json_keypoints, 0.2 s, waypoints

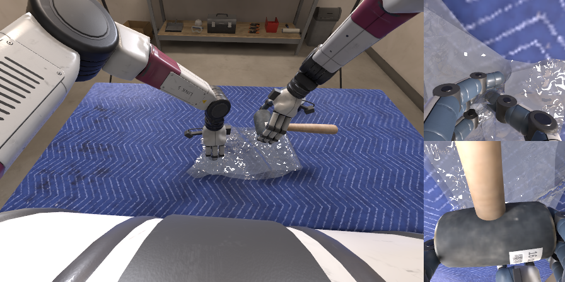R 585 -144 131, -2 39 -92, -100 -5 0, 103, tips 0 -60 146, 23 60 147, 0 61 147, -23 61 147. L 538 22 21, -1 0 -100, 99 15 -1, 0, tips 0 -2 140, 23 1 143, 0 -17 147, -23 -6 144. Camera 150 5 581, 61 4 -79, 6 -100 0
{"right": {"points": [586.8, -191.0, 241.1, 646.5, -141.3, 130.8, 523.5, -146.9, 130.4], "thumb": [0.0, -59.6, 145.7], "index": [23.0, 60.1, 147.0], "middle": [0.0, 61.3, 146.6], "ring": [-23.0, 60.8, 146.7]}, "left": {"points": [539.1, 22.1, 141.0, 548.0, 23.8, 20.9, 528.2, 20.9, 21.1], "thumb": [0.0, -1.8, 140.2], "index": [23.0, 1.2, 142.7], "middle": [0.0, -17.2, 147.0], "ring": [-23.0, -6.1, 143.5]}}

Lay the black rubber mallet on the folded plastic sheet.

{"right": {"points": [586.6, -190.6, 243.2, 639.2, -142.0, 132.6, 530.6, -147.0, 132.2], "thumb": [0.0, -41.9, 147.0], "index": [23.0, 48.9, 147.8], "middle": [0.0, 49.3, 148.6], "ring": [-23.0, 48.8, 148.7]}, "left": {"points": [538.7, 22.3, 140.3, 547.8, 24.0, 20.2, 528.1, 21.0, 20.4], "thumb": [0.0, -9.8, 135.2], "index": [23.0, 2.3, 142.5], "middle": [0.0, -4.0, 142.8], "ring": [-23.0, -5.3, 143.3]}}
